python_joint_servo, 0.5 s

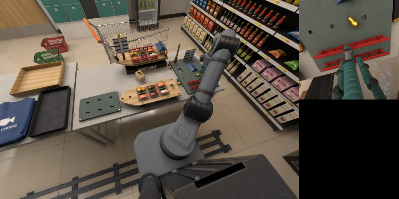R joints 54 -10 49 68 -23 75 -92, 475 -451 78, -3 -1 -100, 47 -88 -1, 39. Torso joints 724. Base. Camera 5 148 728, 50 -16 -85, -30 -95 0
arm.servo_j([0.942, -0.176, 0.852, 1.194, -0.403, 1.313, -1.608])
arm.gripper.move(0.039)
torso.move(0.724)
base.move(0.000, 0.000, 0.000)

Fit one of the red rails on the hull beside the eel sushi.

arm.servo_j([0.961, -0.169, 0.872, 1.173, -0.375, 1.292, -1.662])
